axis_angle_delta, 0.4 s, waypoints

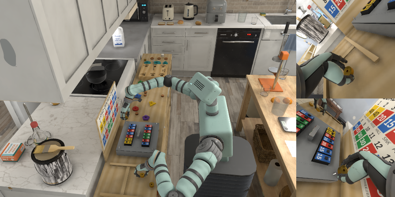R 619 -187 945, 0 0 -100, 48 88 0, 21, tips 13 22 104, 21 55 105, 5 56 105. L 433 228 874, 0 -1 -100, -100 -2 0, 33, tips 14 -23 103, 20 -80 107, 5 -56 105. Base. Camera 231 1020 2012, 15 -80 -58, -99 -15 -4

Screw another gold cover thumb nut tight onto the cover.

right position: 0.0 0.0 0.0; gripper: 0.6; thumb: 0.2 1.4 -0.4; index: -0.2 -0.9 -0.3; middle: 0.0 -0.5 -0.2
left position: 1.7 -1.6 7.2; rotation: 0.00 -0.03 -1.00 3.0; gripper: 1.5; thumb: -0.1 -1.2 -0.3; index: 0.0 0.4 0.1; middle: 0.0 1.2 -0.5
base: 0.0 0.0 0.0
